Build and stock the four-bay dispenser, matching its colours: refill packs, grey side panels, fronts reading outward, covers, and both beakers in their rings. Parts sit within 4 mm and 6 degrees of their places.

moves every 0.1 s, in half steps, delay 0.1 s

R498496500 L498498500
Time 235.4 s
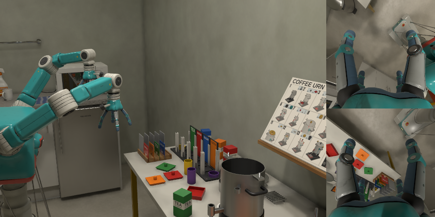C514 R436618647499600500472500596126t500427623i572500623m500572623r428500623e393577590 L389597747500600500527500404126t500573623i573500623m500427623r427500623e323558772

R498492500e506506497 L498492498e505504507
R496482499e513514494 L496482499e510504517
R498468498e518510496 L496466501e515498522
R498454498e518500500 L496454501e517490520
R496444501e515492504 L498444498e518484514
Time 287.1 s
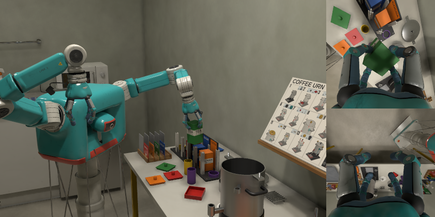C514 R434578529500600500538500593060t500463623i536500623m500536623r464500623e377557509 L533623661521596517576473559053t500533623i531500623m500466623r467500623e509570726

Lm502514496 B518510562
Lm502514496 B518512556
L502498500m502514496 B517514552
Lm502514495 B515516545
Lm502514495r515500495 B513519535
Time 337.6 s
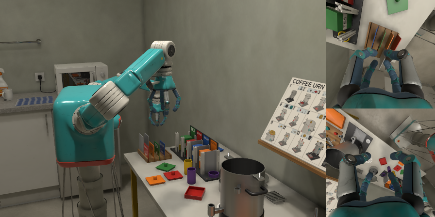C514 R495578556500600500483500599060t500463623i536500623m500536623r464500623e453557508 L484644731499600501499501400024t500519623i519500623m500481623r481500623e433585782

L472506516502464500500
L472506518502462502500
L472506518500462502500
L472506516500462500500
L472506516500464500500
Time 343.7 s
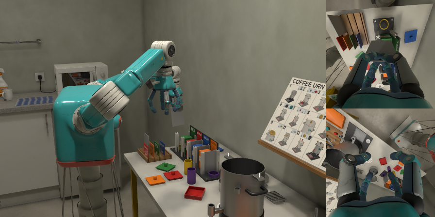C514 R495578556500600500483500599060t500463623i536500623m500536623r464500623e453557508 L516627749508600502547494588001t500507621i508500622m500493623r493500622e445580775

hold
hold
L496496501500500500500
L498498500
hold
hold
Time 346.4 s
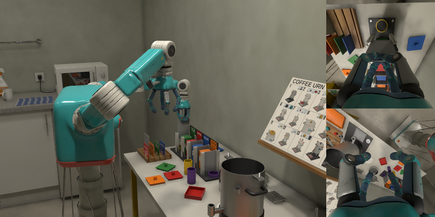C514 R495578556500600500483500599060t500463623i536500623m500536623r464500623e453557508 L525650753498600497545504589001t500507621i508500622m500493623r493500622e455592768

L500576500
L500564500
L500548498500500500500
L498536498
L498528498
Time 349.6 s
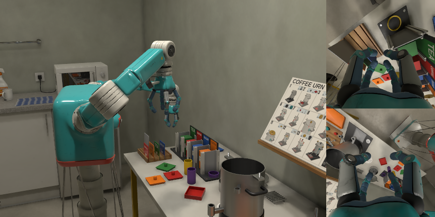C514 R495578556500600500483500599060t500463623i536500623m500536623r464500623e453557507 L503652752498600498588503548023t500518623i519500623m500482623r481500623e439589779

L451494498498536500500
L451496498498536500500
L451496498500536500500
L451496498500536500500
L451498498500536500500
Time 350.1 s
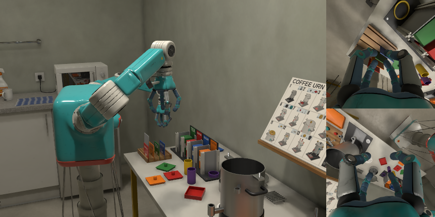C514 R495578556500600500483500599060t500463623i536500623m500536623r464500623e453557508 L490651751497600498599503516023t500518623i519500623m500482623r481500623e429586784

L451498498498536500500
L451496496498536500500
L451498496498536500500
L451498498500538500500
L451498498500536500500
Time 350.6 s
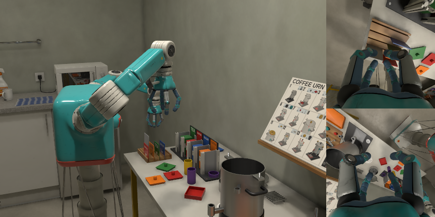C514 R495578556500600500483500599060t500463623i536500623m500536623r464500623e453557508 L477651750497600499598503482023t500518623i519500623m500482623r481500623e418583787

L453498498498536500500
L455498498498534500500
L459498497500528500500
L476498499500518500500
hold
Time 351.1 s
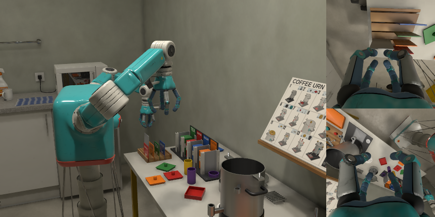C514 R495578556500600500483500599060t500463623i536500623m500536623r464500623e453557508 L468651750497600499591502459023t500518623i519500623m500482623r481500623e410579787

L498498500
hold
hold
hold
L502520498
L503542496
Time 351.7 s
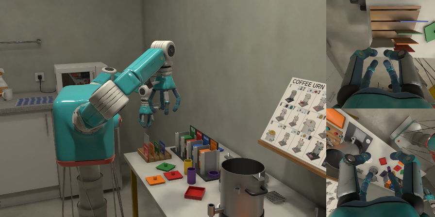C514 R495578556500600500483500599060t500463623i536500623m500536623r464500623e453557508 L468653750497600499591502458023t500518623i519500623m500482623r481500623e411580787

L503554496
L501554496t500497500i496500500m500504500r504500500
L499544496t500496500m500505500r505500500
L498530498t500496500i495500500m500505500r505500500
L500514500t500496500i495500500m500505500r505500500
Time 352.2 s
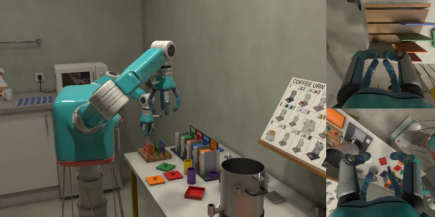C514 R495578556500600500483500599060t500463623i536500623m500536623r464500623e453557507 L468666749497600499591502458015t500514623i515500623m500486623r486500623e414587788

Lt500496500i495500500m500505500r505500500
Lt500496500i495500500m500506500r506500500
Lt500496501i495500500m500506500r506500500
Lt500496501i495500500m500506500r506500500
Lt500495497i492500495m500509495r509500495
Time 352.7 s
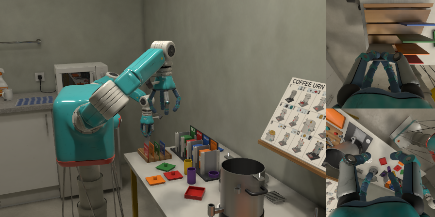C514 R495578556500600500483500599060t500463623i536500623m500536623r464500623e453557507 L469666749497600499591502459006t500510624i510500624m500491625r491500625e414587788

L498496500t500485489i477500484m500523483r523500483
L498480500t500477481i467500470m500534468r534500469
L500462500500498500500t500476480i466500468m500535466r535500466
L502446500500492500500
L502440500500484498500t500478482r534500467
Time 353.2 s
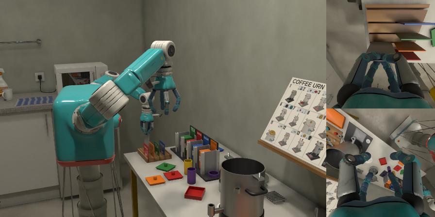C514 R495578556500600500483500599060t500463623i536500623m500536623r464500623e453557508 L469658749497600499593502462001t500507621i508500622m500493623r493500622e413584788

L504434499500474498500
L506430497498468498500t500478483
L511430495498464498500
L517432494498462498500
L525434493500462498500e513484494
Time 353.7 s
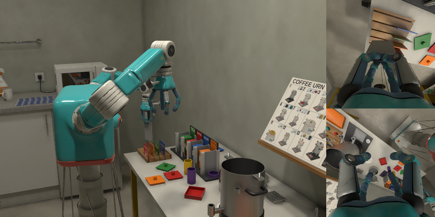C514 R495578556500600500483500599060t500463623i536500623m500536623r464500623e453557508 L472642748499600497599500489001t500507621i508500622m500493623r493500622e411577787

L533438490500464498500e523484493
L540444485500464498500e535496493
L546452484500464498500e543500492
L552462483500464498500
L556468483500464498500
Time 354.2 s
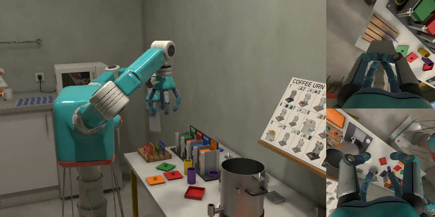C514 R495578556500600500483500599060t500463623i536500623m500536623r464500623e453557508 L483629745502600497597499523001t500507621i508500622m500493623r493500622e421576785

L560474480500464498500
L564482480499462496500
L564490480499462496500
L564494480502464498500
L564498480502464498500
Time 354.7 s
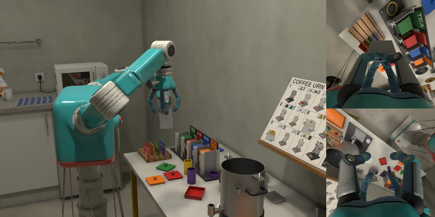C514 R495578556500600500483500599060t500463623i536500623m500536623r464500623e453557508 L500625739505600498584497554001t500507621i508500622m500493623r493500622e437578779

L564502480502464498500
L564506480501464496500
L564510480501464496500
L562512480501464496500
L560514480502464498500
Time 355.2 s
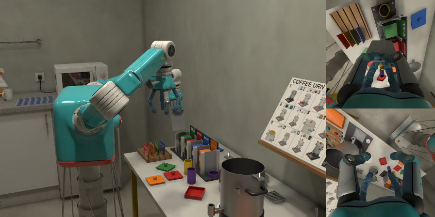C514 R495578556500600500483500599060t500463623i536500623m500536623r464500623e453557508 L520628734507600501558495581001t500507621i508500622m500493623r493500622e452581770

L554514483502466498500
L545512486502472498500
L525506493500484498500
hold
hold
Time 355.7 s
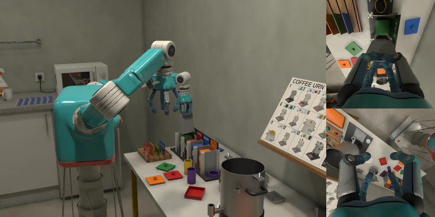C514 R495578556500600500483500599060t500463623i536500623m500536623r464500623e453557508 L528631731508600503544494590001t500507621i508500622m500493623r493500622e459583763

hold
hold
L504502499498502500500
L508508501496502502500
L510512501497502504500
L508510501496502502500t500479484i466499469m501535466
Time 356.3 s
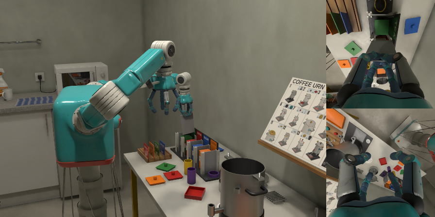C514 R495578556500600500483500599060t500463623i536500623m500536623r464500623e453557508 L529632731507600501545496589001t500507621i508500622m500493623r493500622e461584762

L504510499
L500510500
L500510500
L498508500
L496506499
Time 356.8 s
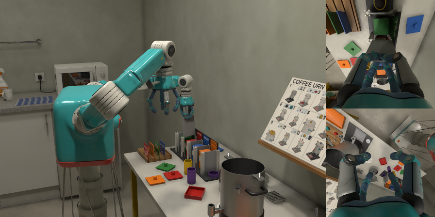C514 R495578556500600500483500599060t500463623i536500623m500536623r464500623e453557508 L530636731506600500546498589001t500507621i508500622m500493623r493500622e461586761

L494506499
L496508501498500502500
L500512502499500504500
L508520503497500508500
L515532504496500513500
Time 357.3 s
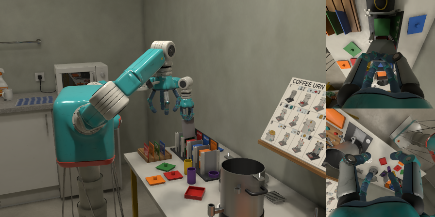C514 R495578556500600500483500599060t500463623i536500623m500536623r464500623e453557508 L530639732504600499546499589001t500507621i508500622m500493623r493500622e462588760

L512552502495500511500
L506570501499500506500
L500578502
L500578500
L500564498
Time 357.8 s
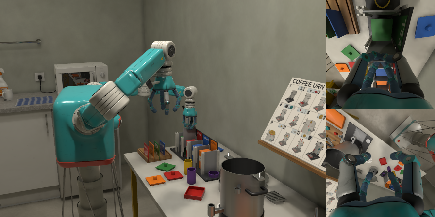C514 R495578556500600500483500599060t500463623i536500623m500536623r464500623e453557508 L532656732497600497545504589001t500507621i508500622m500493623r493500622e465597756

L498548500
L498536498
L498528498i466499469m501535465r534499467
L498516498
hold
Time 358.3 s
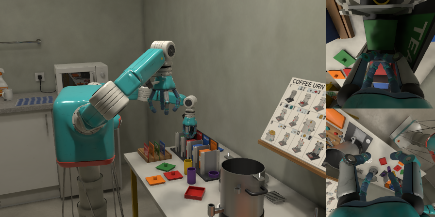C514 R495577556500600500483500599060t500463623i536500623m500536623r464500623e453557508 L532666732498600497546504589001t500507621i508500622m500493622r493500622e465601755

L500506500
L498498498t500483487i472500478m500528477r527500477
L498496498t500494496i489500494m500511494r511500494
L498496498t500501500i501500500m500499500r499500500
Lt500502500i502500500m500498500r498500500
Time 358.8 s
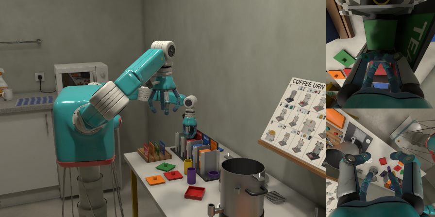C514 R495578556500600500483500599060t500463623i536500623m500536623r464500623e453557508 L532666732497600497546504589003t500509622i509500623m500492623r492500623e465601755

Lt500503500i503500500m500497500r497500500
Li503500500
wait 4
L498478500t500500499
L496460499500502500500t500504500i503500500m500495500r495500500
L488448498500508500500t500507501i505500500m500493500r493500500
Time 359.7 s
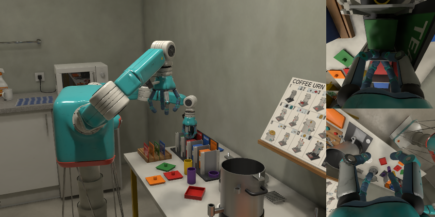C514 R495578556500600500483500599060t500463623i536500623m500536623r464500623e453557508 L532663732497600497545504589010t500512621i513500623m500489623r489500623e465599756

L477448497500514500500t500505501i505500500m500493500r493500500
L465460496500522498500t500503501
L453478496500532500500
L445490495500536500500
L445496495498536500500
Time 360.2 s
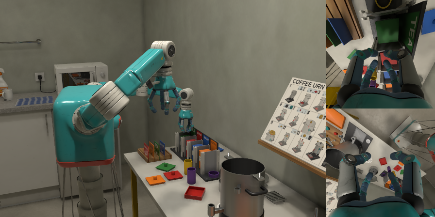C514 R495578556500600500483500599060t500463623i536500623m500536623r464500623e453557508 L524654731497600498562504578023t500518623i518500623m500482623r482500623e459594764

L445498495498536500500
L445498495500536500500i501500500
L445500495500538500500
L445500495500536500500
L445502495500536500500
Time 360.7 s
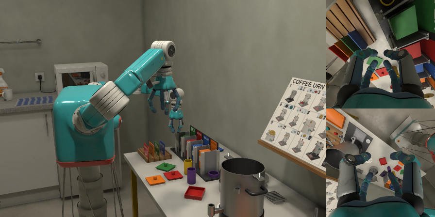C514 R495578556500600500483500599060t500463623i536500623m500536623r464500623e453557508 L509655730497600498585503553024t500519623i519500623m500482623r482500623e450593772

L447502495498536500500
L447502495498536500500
L445502495500536500500
L445502495500536498500e468488520
L445504495498536500500
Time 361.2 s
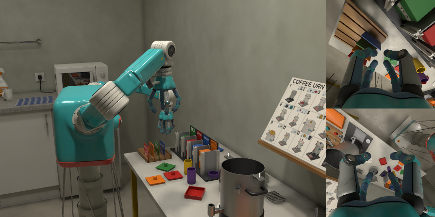C514 R495578556500600500483500599060t500463623i536500623m500536623r464500623e453557508 L493656728498600499598503518024t500519623i519500623m500482623r482500623e442592777

L445504495498536500500
L445504495500536500500
L447504495500536500500
L447504495498536500500
L447504495498536500500
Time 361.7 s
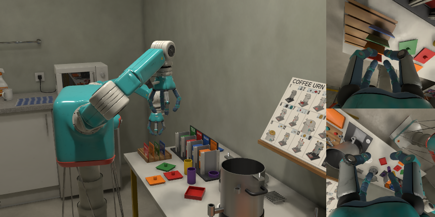C514 R495578556500600500483500599060t500463623i536500623m500536623r464500623e453557508 L479657727497600499599502485024t500519623i519500623m500482623r482500623e434590782

L447504495500536500500
L449506496500534500500
L457504497498528500500
L473502497498518500500
L490500499500506500500
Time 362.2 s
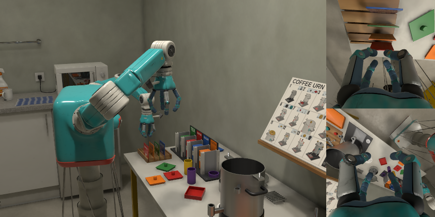C514 R495578556500600500483500599060t500463623i536500623m500536623r464500623e453557508 L468659726497600498591502460024t500519623i519500623m500482623r482500623e428589784

L500498500
hold
hold
hold
L501518496
L505538493
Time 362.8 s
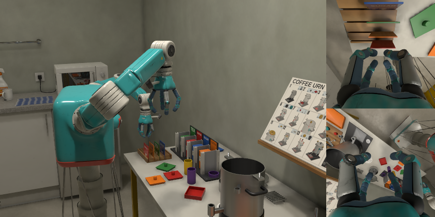C514 R495578556500600500483500599060t500463623i536500623m500536623r464500623e453557508 L468659726497600499591502459024t500519623i519500623m500482623r482500623e429590784

L503552494
L501554496t500497500i497500500m500504500r504500500
L499544496t500496500i496500500m500505500e511522495
L498530498m500505500r504500500
L498514500t500496500i496500500m500505500r505500500
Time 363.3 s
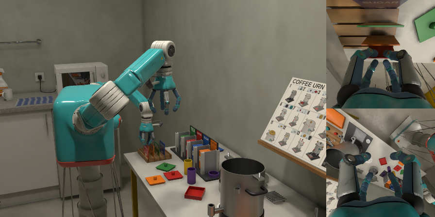C514 R495578556500600500483500599060t500463623i536500623m500536623r464500623e453557508 L468672724497600499591502459017t500516623i516500623m500485623r484500623e432597783

Lt500496500i496500500m500505500r505500500
Lt500496500i496500500m500505500r505500500
Lt500496500i496500500m500506500r505500500
Lt500496500i496500500m500506499r505500500
Lt500501500i495500500m500501499r501500499
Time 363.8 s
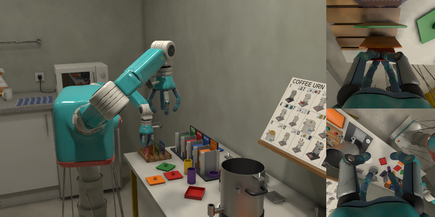C514 R495578556500600500483500599060t500463623i536500623m500536623r464500623e453557508 L468674724497600498591502459006t500510623i511500623m500491624r491500624e432598783

L500494500t500499500i499500500m500503499r503500499
L500482500t500489494i485500491m500518489r517500490
L500464500t500478486i472500478m500531476r530500477
L500452500t500474479i465500467m500537465r536500466
L502442500502500502500i467500469r535500467
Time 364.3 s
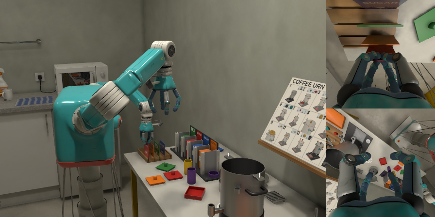C514 R495578556500600500483500599060t500463623i536500623m500536623r464500623e453557508 L468668725497600499591502459001t500508622i508500622m500493623r493500622e431594783

L512426498t500476481
L522412497502502500500
L539412493504502499500
L557420491
L575434488504502501500
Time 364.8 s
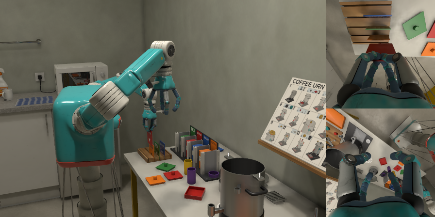C514 R495578556500600500483500599060t500463623i536500623m500536623r464500623e453557508 L477647724497600501591503458001t500507622i508500622m500493623r493500622e436585781

L585448487
L591462486504502499500e563488460
L595472488504502499500e563492456
L597480486504502499500
L597488486504502499500
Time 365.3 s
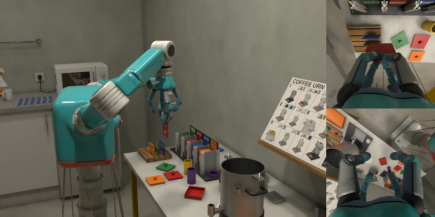C514 R495578556500600500483500599060t500463623i536500623m500536623r464500623e453557508 L505638720496600505590506456001t500507622i508500622m500493623r493500622e453584769

L597496488506502497500
L593500488
L575502490504500499500
L554502493
L530500496
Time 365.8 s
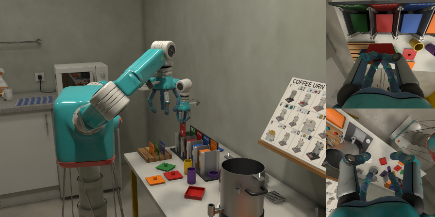C514 R495578556500600500483500599060t500463623i536500623m500536623r464500623e453557508 L524638717496600508589507456001t500507622i508500622m500493623r493500622e467585754

hold
L500498500
L498498500500500498500
hold
hold
